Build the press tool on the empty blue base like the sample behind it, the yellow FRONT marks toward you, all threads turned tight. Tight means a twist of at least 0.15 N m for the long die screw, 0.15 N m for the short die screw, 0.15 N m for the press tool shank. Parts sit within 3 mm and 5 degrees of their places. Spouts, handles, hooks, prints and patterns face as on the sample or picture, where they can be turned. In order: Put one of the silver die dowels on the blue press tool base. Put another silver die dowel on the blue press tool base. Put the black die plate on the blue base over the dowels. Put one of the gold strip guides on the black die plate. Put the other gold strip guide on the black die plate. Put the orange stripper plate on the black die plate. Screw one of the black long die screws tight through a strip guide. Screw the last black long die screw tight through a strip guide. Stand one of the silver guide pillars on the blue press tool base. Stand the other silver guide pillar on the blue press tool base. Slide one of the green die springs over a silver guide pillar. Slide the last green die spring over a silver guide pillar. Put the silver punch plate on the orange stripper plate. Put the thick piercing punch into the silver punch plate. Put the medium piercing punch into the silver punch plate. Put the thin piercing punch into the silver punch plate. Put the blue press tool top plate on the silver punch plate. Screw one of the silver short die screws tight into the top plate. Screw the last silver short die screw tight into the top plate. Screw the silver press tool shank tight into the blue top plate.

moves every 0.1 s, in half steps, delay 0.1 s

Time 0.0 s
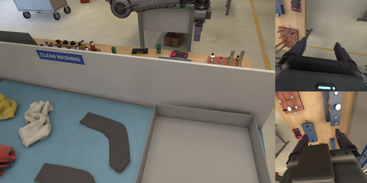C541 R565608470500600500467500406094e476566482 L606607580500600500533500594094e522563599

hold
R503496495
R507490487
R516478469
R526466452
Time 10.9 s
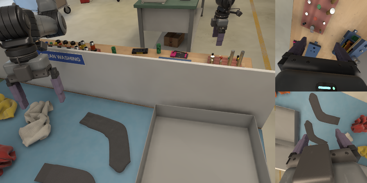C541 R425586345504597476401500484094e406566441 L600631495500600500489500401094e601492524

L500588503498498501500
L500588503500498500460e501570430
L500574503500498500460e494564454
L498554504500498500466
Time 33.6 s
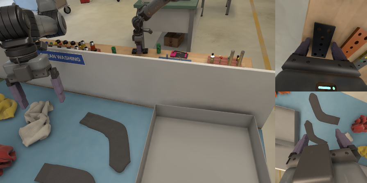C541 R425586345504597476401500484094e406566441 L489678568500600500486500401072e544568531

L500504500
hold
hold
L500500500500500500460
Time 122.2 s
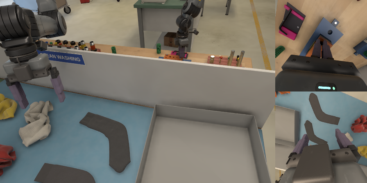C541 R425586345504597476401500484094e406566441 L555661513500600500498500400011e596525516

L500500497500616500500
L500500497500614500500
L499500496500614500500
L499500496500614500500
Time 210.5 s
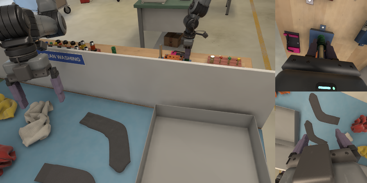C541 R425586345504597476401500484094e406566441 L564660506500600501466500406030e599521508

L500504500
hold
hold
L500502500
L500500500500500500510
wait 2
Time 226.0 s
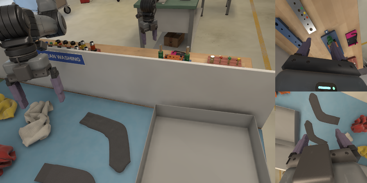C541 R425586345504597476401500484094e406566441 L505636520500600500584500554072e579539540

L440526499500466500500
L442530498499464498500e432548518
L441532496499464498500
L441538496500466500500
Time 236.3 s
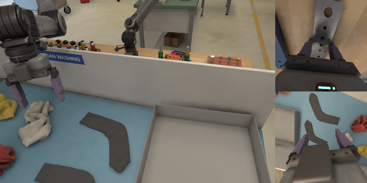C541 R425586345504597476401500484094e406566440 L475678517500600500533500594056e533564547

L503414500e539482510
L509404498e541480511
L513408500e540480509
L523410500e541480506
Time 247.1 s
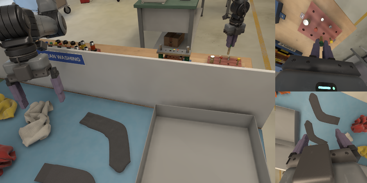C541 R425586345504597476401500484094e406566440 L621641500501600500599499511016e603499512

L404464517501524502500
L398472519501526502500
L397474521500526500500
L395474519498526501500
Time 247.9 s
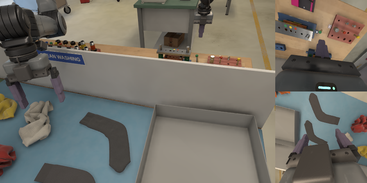C541 R425586345504597476401500484094e406566440 L577627508500600501596501474000e603485501

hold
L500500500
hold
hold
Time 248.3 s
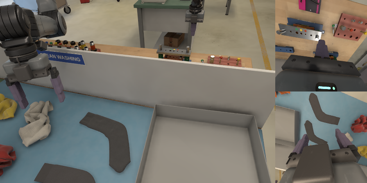C541 R425586345504597476401500484094e406566440 L569625509500600501594500467000e603486502

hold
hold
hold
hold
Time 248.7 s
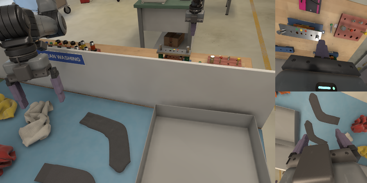C541 R425586345504597476401500484094e406566440 L569625510500600501594501467000e603486502

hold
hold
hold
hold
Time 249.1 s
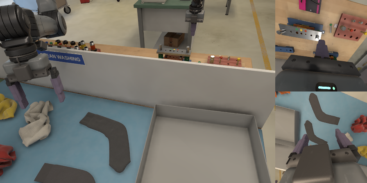C541 R425586345504597476401500484094e406566440 L569625510500600501594501467000e603486502

L504506499494498502526
L510512500485494504500
L518518504477490506500
L522522503472486507500
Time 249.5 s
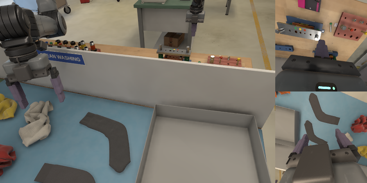C541 R425586345504597476401500484094e406566440 L570626509498600496595500469000e603487504

L525522503471486508500
L527522502468486508500
L528522503467486506500
L525522503468486505500
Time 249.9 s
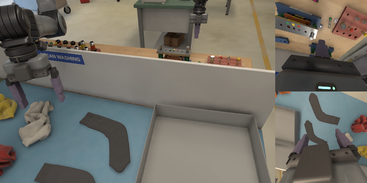C541 R425586345504597476401500484094e406566440 L576631510494596473598500479000e603495512

L527524502468486505500
L528528503470486504500
L528538503470486504500
L526546500470488501500
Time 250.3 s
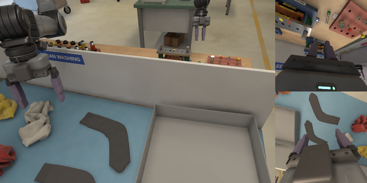C541 R425586345504597476401500484094e406566440 L582637511495587450599500490026e599506524

L517556502477490500500
L510564503487494500500
L507566499
L503566500
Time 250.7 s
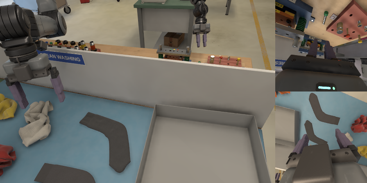C541 R425586345504597476401500484094e406566440 L586649511498577436600500497026e590523537

L501566502
L498566501500498500500
L500556500
L500544500
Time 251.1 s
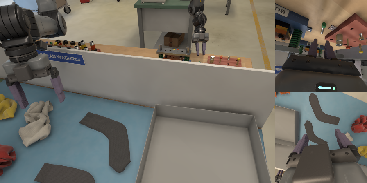C541 R425586345504597476401500484094e406566440 L586663511498576435600500497026e580537541

L503530500
L500518500
L500510500
L500506500
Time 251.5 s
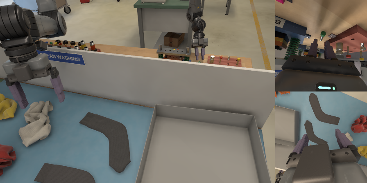C541 R425586345504597476401500484094e406566440 L586671511498576435600500497026e574544541

hold
hold
L501500502
hold
L500502500
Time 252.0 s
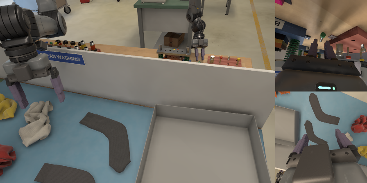C541 R425586345504597476401500484094e406566440 L586671511498576435600500498026e573545541

L500508500
L500514500
L500518500
L502520499
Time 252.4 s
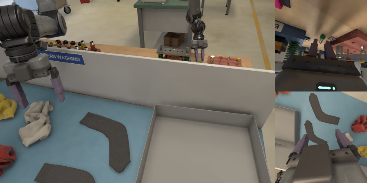C541 R425586345504597476401500484094e406566440 L586674511498576436600500497026e572547541

L502518499
L498512501
L500508500
hold
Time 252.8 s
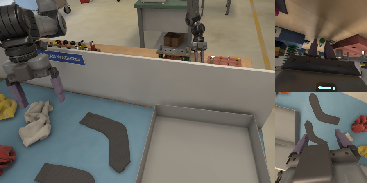C541 R425586345504597476401500484094e406566440 L586677511498576435600500498026e567551540

L500502500
L498502501500500500474
hold
L500500500
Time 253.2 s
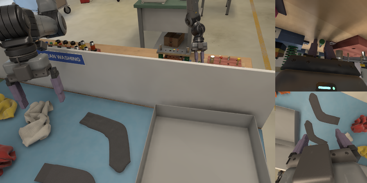C541 R425586345504597476401500484094e406566440 L586677511498576435600500497026e567552539

hold
hold
hold
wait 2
L500488500
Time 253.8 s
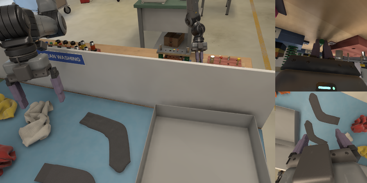C541 R425586345504597476401500484094e406566440 L586677511498576435600500498015e567552539

L500472500
L503454500
L500442500
L500436500
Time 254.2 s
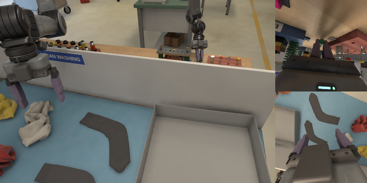C541 R425586345504597476401500484094e406566440 L586672511499577436600500498015e573545541

L500434500
L502434499e547440486
L502436499
L500436500
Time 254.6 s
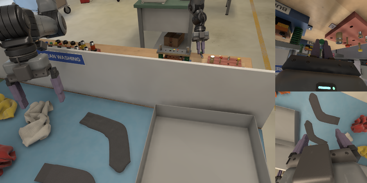C541 R425586345504597476401500484094e406566440 L586657511499577436600500498015e585531540

L500438500501502502500
L508450497510506500500
L515466493517510499500
L521484491524512499500
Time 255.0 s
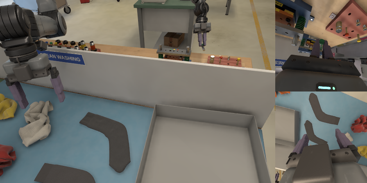C541 R425586345504597476401500484094e406566440 L587644511497579438600500496015e593518534

L524496491530514496500
L527500492532516495500
L527502492532516495500
L528504493532514495500
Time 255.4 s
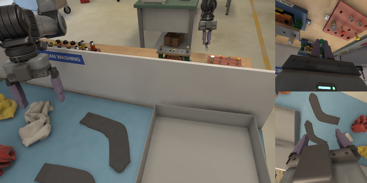C541 R425586345504597476401500484094e406566440 L592642509494590457599499485015e600507523

L529502492533514494500
L528500490532516492500
L528500493532516492500
L529502495531514491500
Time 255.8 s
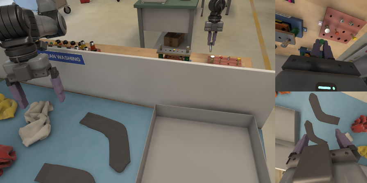C541 R425586345504597476401500484094e406566440 L598643507495598480597500474015e602499515

L529500492531514491500
L529500492531516488500
L532500492530516486500
L531500494530514486500
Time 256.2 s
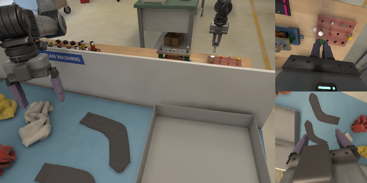C541 R425586345504597476401500484094e406566440 L605643505502600504593500463015e603498512

L531498494530514486500
L529498492532514485500
L531498491530514484500
L531496491528516483500
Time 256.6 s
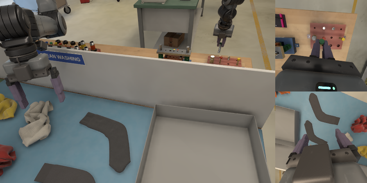C541 R425586345504597476401500484094e406566440 L612643504514596526588500453015e601507514

L532496492528516483500
L532496492529514482500
L533498490528514480500
L531498488527516479500
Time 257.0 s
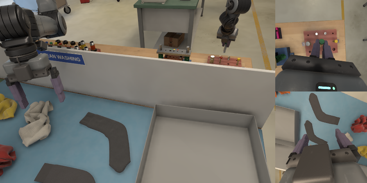C541 R425586345504597476401500484094e406566440 L619642502529586543582500443015e598521514

L530502489525516480500
L525516490520512484500
L521532494514510486500
L510548497508506491500
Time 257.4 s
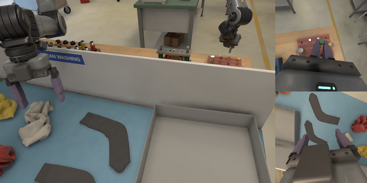C541 R425586345504597476401500484094e406566440 L626643499545572553575501434015e593534508

L503560500
L500556500
L500546500
L500534500
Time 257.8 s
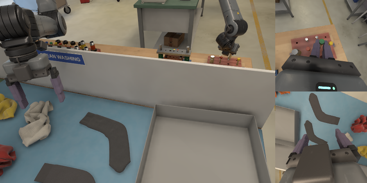C541 R425586345504597476401500484094e406566440 L627655499549568555574501433015e586544503

L500522500
L500512500
L500506500
hold
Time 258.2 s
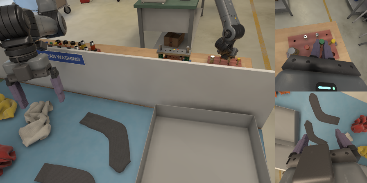C541 R425586345504597476401500484094e406566440 L627660499550568554574500432015e584548501

hold
hold
L501502502
L501506502
L500510500
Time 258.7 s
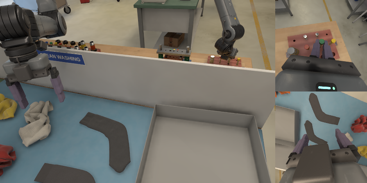C541 R425586345504597476401500484094e406566440 L627661499550568554574500432015e583548501

L499512498
L499512498
L500510500
L500510500
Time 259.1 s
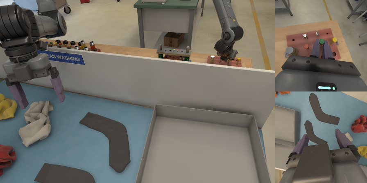C541 R425586345504597476401500484094e406566440 L627663499550568554574500433015e582550500

L500512500
L500512500
L500510500
hold
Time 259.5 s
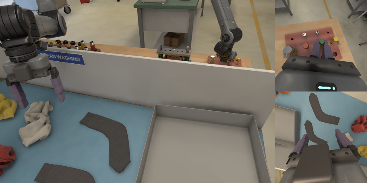C541 R425586345504597476401500484094e406566440 L627666499549568554574500433015e580551499

L500502500
hold
hold
L500500500500500500513
hold
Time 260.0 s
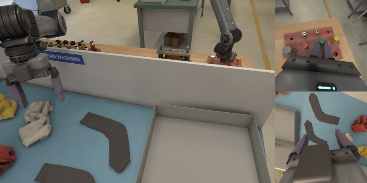C541 R425586345504597476401500484094e406566440 L627666499550568554574500432015e580552498

hold
hold
hold
hold
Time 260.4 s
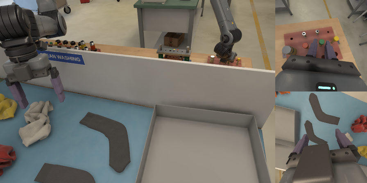C541 R425586345504597476401500484094e406566440 L627666499550568554574500432028e580552498

hold
L500490500
L500476500
L503456500
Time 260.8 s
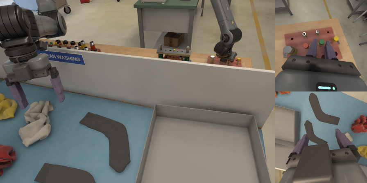C541 R425586345504597476401500484094e406566440 L627665499550568554574500432028e580551499

L502446499
L501454502494500505500
L501472502486500514500
L502486503479498519500
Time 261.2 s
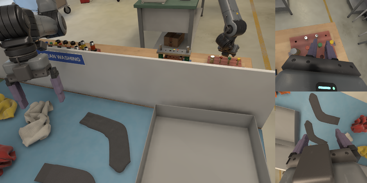C541 R425586345504597476401500484094e406566440 L627655499548571551574500432028e587543504

L501496502476498521500
L498502501476500524500
L500504500474500525500
L502504499473500524500
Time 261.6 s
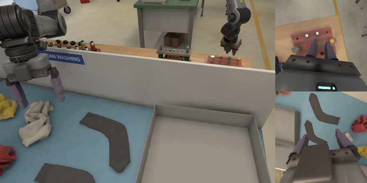C541 R425586345504597476401500484094e406566440 L627654499534586538574500433028e594532512

L500502500475500523500
L500502500475500523500
L499504498473500524500
L499504498475500523500
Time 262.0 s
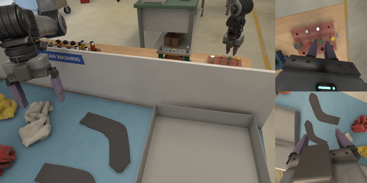C541 R425586345504597476401500484094e406566440 L627655499518596520574500433028e597522516

L500502500476500521500
L500500500479500519500
L500502500486500514500
L500502500492500509500
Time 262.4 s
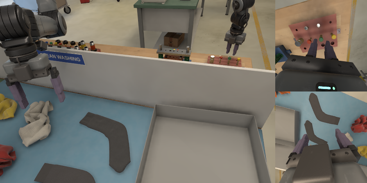C541 R425586345504597476401500484094e406566440 L627655499503600503574500433028e598518518

L500502500495500504500
hold
hold
L499500498
hold
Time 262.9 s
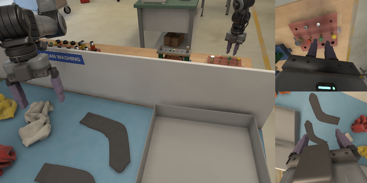C541 R425586345504597476401500484094e406566440 L627656499500600500574500433028e598519518

L500502500
L501508502
L501516502
L498518501
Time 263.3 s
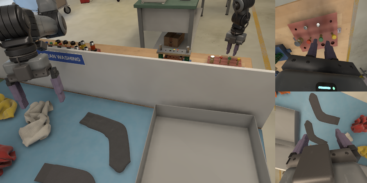C541 R425586345504597476401500484094e406566440 L627657499500600500574500433028e597520519

L500514500
L500510500
hold
L501502502
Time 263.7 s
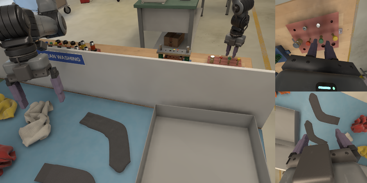C541 R425586345504597476401500484094e406566440 L627660499500600500574500433028e596524519

hold
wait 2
L500502500
L500508500
L500512500498500501500
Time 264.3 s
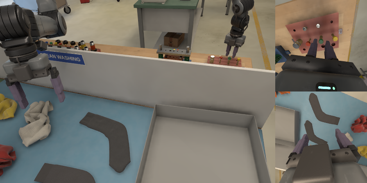C541 R425586345504597476401500484094e406566440 L627660499500600500574500433028e596524518

L502512499
L503510500
L500510500
L497512500
